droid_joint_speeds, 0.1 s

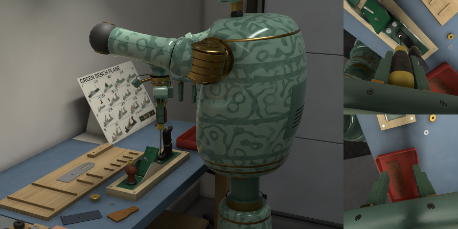R joints 88 58 -93 140 114 -105 26, 338 -207 1092, 1 1 -100, 100 -1 1, 42. L joints 105 8 -111 115 115 -81 157, 349 -7 1072, -1 0 -100, 49 -87 0, 29. Torso joints 456. Base. Camera -441 1504 1616, 42 -86 -30, -90 -44 0

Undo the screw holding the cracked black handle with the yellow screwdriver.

[0.00, 0.00, 0.00, 0.02, 0.00, 0.00, 0.02, 0.62, 0.16, 0.02, 0.05, 0.09, 0.15, -0.02, 0.04, 0.83, 0.001, 0.000, 0.000, 0.00]
